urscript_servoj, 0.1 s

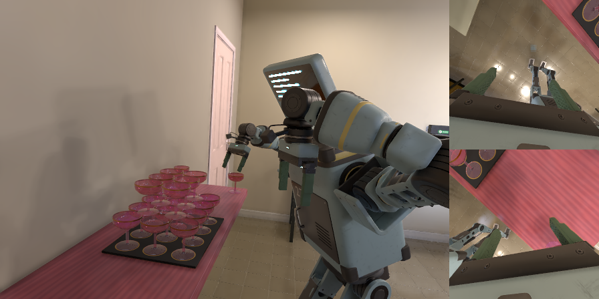R joints 121 117 -78 132 108 -86 -11, 277 -461 166, 38 22 -90, 48 -88 -1, 101. L joints 157 67 -102 121 -56 108 -122, 325 317 272, 0 0 -100, 0 -100 0, 110. Torso joints 468. Base. Camera 641 947 465, -22 -96 -14, -98 21 6
servoj([2.1196, 2.0436, -1.3649, 2.3102, 1.8780, -1.4924, -0.1893]) # right
rq_move(20) # right
servoj([2.7366, 1.1694, -1.7827, 2.1161, -0.9853, 1.8785, -2.1354]) # left
rq_move(0) # left
set_torso([0.468])
set_base([0.000, 0.000, 0.0000])

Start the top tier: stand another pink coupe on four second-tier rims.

servoj([2.1462, 2.1422, -1.4124, 2.2183, 1.8757, -1.5368, -0.3912]) # right
servoj([2.7350, 1.1687, -1.7838, 2.1162, -0.9867, 1.8778, -2.1357]) # left
